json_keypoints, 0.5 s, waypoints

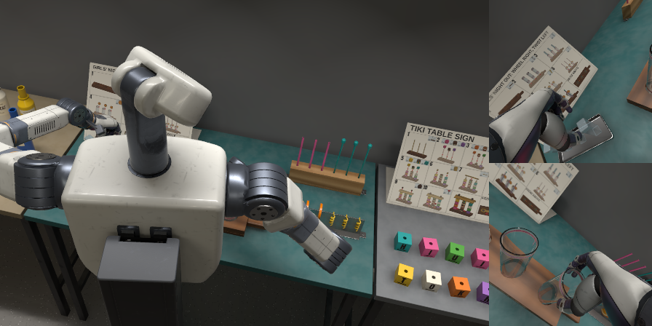R 423 -172 150, 0 0 -100, 99 -12 0, 51, tips 16 10 125, 24 76 125, 6 77 125, -10 43 56, -22 41 51. L 605 245 157, 0 0 -100, -79 61 0, 27, tips 15 -18 124, 15 -76 126, 6 -43 75, -10 -40 66, -21 -39 59. Base. Camera -574 -132 1281, 70 -5 -71, 0 -100 7
{"right": {"points": [422.4, -172.2, 269.6, 387.2, -167.3, 149.6, 457.8, -176.2, 149.6], "thumb": [15.5, 10.3, 124.6], "index": [24.1, 76.2, 125.2], "middle": [6.2, 76.6, 124.6], "ring": [-9.8, 43.0, 55.8], "little": [-22.0, 41.5, 50.9]}, "left": {"points": [604.8, 245.1, 276.8, 586.2, 259.4, 156.8, 623.1, 230.9, 156.8], "thumb": [14.8, -17.9, 124.4], "index": [15.0, -75.6, 125.5], "middle": [6.1, -43.5, 74.6], "ring": [-9.8, -40.3, 66.1], "little": [-21.3, -38.9, 59.4]}, "base": [0.0, 0.0, 0.000]}

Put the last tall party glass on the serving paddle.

{"right": {"points": [420.9, -172.3, 269.7, 393.3, -168.4, 149.7, 449.2, -175.4, 149.8], "thumb": [16.0, 28.6, 122.4], "index": [22.9, 65.5, 123.4], "middle": [6.5, 69.1, 122.6], "ring": [-9.9, 43.3, 55.6], "little": [-21.6, 41.5, 50.9]}, "left": {"points": [602.6, 243.7, 230.6, 582.8, 256.2, 110.7, 621.7, 230.9, 110.5], "thumb": [14.7, -18.1, 124.6], "index": [14.9, -75.7, 125.6], "middle": [6.0, -42.8, 74.0], "ring": [-9.9, -40.4, 65.5], "little": [-20.7, -39.0, 59.5]}}
